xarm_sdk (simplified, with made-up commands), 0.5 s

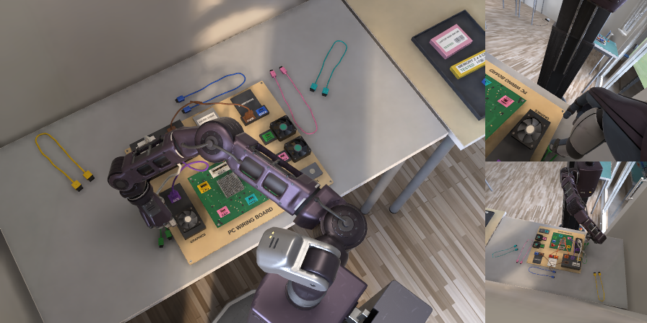R 441 -29 133, -1 -26 -96, -94 32 -8, 23, tips 12 15 105, 13 64 105, 5 37 63, -8 34 55, -18 33 50. Base. Camera 33 258 1583, 23 -33 -92, -78 -63 3
arm.set_servo_cartesian([440.8, -29.3, 132.8, -175.4, -14.5, -109.9])
arm.set_gripper_position(237)
arm.move_thumb(12.4, 15.2, 104.6)
arm.move_index(12.8, 64.1, 105.4)
arm.move_middle(5.4, 36.5, 62.7)
arm.move_ring(-8.0, 33.8, 55.0)
arm.move_little(-17.8, 33.0, 49.9)
base.move(0.0, 0.0, 0.0)

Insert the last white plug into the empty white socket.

arm.set_servo_cartesian([470.3, -25.2, 114.5, -163.7, -18.3, -140.7])
arm.set_gripper_position(406)
arm.move_thumb(12.5, 3.5, 104.3)
arm.move_index(12.9, 74.3, 105.1)
arm.move_middle(5.4, 36.5, 62.8)
arm.move_ring(-8.0, 33.7, 54.3)
arm.move_little(-17.4, 32.9, 49.6)
base.move(0.2, 0.0, 0.0)
